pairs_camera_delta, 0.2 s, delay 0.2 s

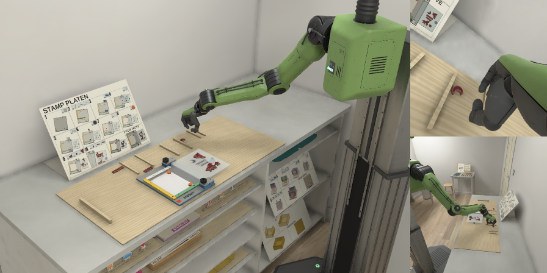R -64 -26 2111, 1 83 56, -66 -41 63, 7, tips 17 31 106, 18 62 108, 6 43 74, -10 40 66. Base. Camera 1067, 2 -87 -49

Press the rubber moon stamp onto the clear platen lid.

position x=-22 y=-5 z=+22 rotation rx=+0.0 ry=+0.2 rz=+0.6 thumb thumb_x=+0 thumb_y=+0 thumb_z=+0 index index_x=+0 index_y=-1 index_z=+0 middle middle_x=+0 middle_y=+0 middle_z=+0 ring ring_x=+0 ring_y=+0 ring_z=+0 | base forward=+0 left=+0 turn_left=+0.0
